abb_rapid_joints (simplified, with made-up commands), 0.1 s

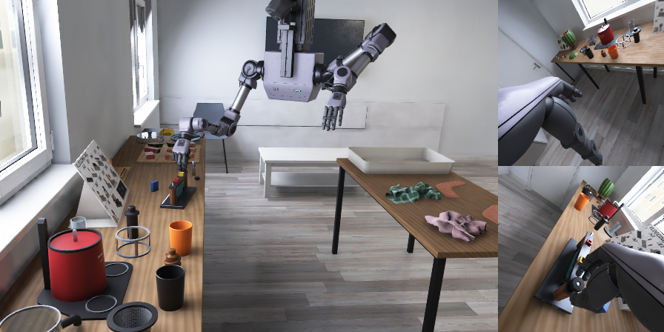R joints 14 17 93 26 -71 -15, 551 -352 123, 0 -2 -100, 96 26 -1, 31, tips 15 24 124, 23 70 125, 5 70 125, -11 40 66, -27 38 60. L joints -25 133 126 52 -26 87, 517 347 406, 0 0 -100, -100 0 0, 96, tips 15 12 123, 26 -105 124, 5 -106 125, -16 -106 122, -40 -102 103. Torso joints 774. Base. Camera 2310 773 743, -88 -39 -28, -41 91 3
T_ROB_R: MoveAbsJ [13.8,17.3,93.4,25.8,-71.3,-14.6], v10, fine, tool0;
T_ROB_R: g_MoveTo 31.0;
T_ROB_R: Set_thumb [15.2,23.7,123.9];
T_ROB_R: Set_index [22.5,69.9,125.1];
T_ROB_R: Set_middle [5.0,69.7,124.8];
T_ROB_R: Set_ring [-11.3,39.8,66.0];
T_ROB_R: Set_little [-27.1,37.9,59.6];
T_ROB_L: MoveAbsJ [-25.3,132.7,126.3,51.7,-25.7,87.5], v10, fine, tool0;
T_ROB_L: g_MoveTo 96.0;
T_ROB_L: Set_thumb [15.0,12.0,123.1];
T_ROB_L: Set_index [25.9,-105.4,124.4];
T_ROB_L: Set_middle [5.0,-106.2,125.3];
T_ROB_L: Set_ring [-16.1,-106.3,121.7];
T_ROB_L: Set_little [-39.7,-102.0,103.2];
Set_torso [774.1];
Set_base [0.0,0.0,0.0];

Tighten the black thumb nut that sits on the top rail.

T_ROB_R: MoveAbsJ [20.8,23.0,84.3,49.1,-79.9,-46.8], v1000, fine, tool0;
T_ROB_R: g_MoveTo 31.3;
T_ROB_R: Set_thumb [15.3,24.0,123.9];
T_ROB_R: Set_index [22.1,69.3,125.0];
T_ROB_R: Set_middle [5.0,69.8,124.6];
T_ROB_R: Set_ring [-11.5,40.0,65.8];
T_ROB_R: Set_little [-27.4,37.8,59.7];
T_ROB_L: MoveAbsJ [-25.3,132.8,126.3,51.8,-25.7,87.4], v10, fine, tool0;
Set_base [0.1,0.1,0.0];
